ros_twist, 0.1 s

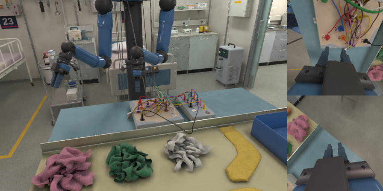R 432 -531 254, 45 -40 -80, -66 -75 0, 21. L 387 -69 159, 11 -3 -99, 98 -17 12, 40. Base. Camera 1483 -238 630, -89 17 -42, 20 98 -3

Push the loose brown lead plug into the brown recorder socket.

right_twist: {linear: {x: 0.000, y: 0.000, z: 0.000}, angular: {x: 0.00, y: 0.00, z: 0.00}}
right_gripper: {position: 0.021}
left_twist: {linear: {x: 0.044, y: -0.048, z: -0.094}, angular: {x: -0.19, y: 0.23, z: 0.61}}
left_gripper: {position: 0.040}
cmd_vel: {linear: {x: 0.000, y: 0.000}, angular: {z: 0.00}}
